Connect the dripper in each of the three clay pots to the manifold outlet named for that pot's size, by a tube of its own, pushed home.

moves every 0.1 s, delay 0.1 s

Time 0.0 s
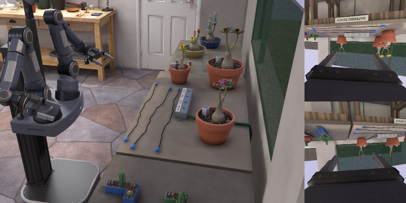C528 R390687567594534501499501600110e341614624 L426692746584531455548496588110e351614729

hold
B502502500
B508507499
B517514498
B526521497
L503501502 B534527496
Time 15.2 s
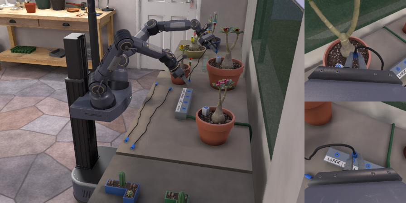C528 R557708695565576500517486402014e462627655 L609676761560562450430511429013e499650813

R508502524511503495500 L504492517494487503500
R504500515507501496500 L502495511496491502500
R502499507503501498500 L501497505498495501500
L499498501
hold
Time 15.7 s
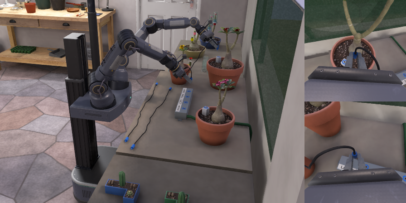C528 R561709706571570508512500401014e466629659 L611673769567560457446500416013e496647813

hold
L499499499
hold
hold
R498500498 L498498498
L498498497
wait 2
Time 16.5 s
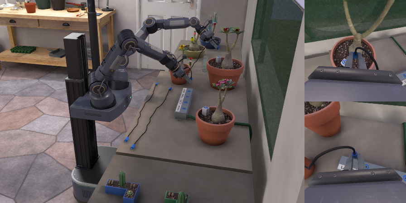C528 R561709706571570508512500401014e466629659 L611673768567560457446500416013e496647813

R499499499
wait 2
R499500499499499500500
R501502498496497501500
R503504496492494502500
R504507495489492502500
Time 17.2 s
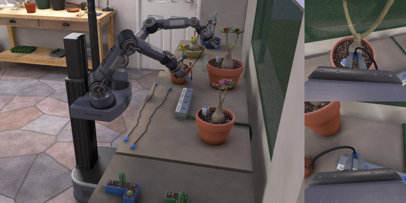C528 R561710705570571508514497401013e466629659 L611673768567560457446500416013e496647813

R506508493486490502500
R506508493485489503500
R507508493484488504500
R507508493484488504500
R507508492484488504500
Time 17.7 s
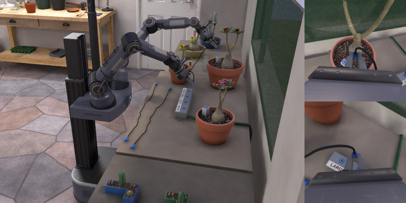C528 R564714703566575503530477407013e471633659 L611673768567560457446500416013e496647813

R507507491485488503500
R507507491485488503500
R507507491485488504500
R507507492485488505500
R507506492485488505500
